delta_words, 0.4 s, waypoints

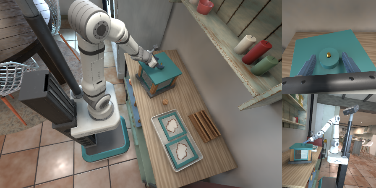R 213 640 643, 76 56 31, 37 1 -93, 65. Base. Camera 880, 11 86 51, 99 -13 0

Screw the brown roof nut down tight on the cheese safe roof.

R right 26 up 31 near 49 tipnear 2 cw 9 B500500500
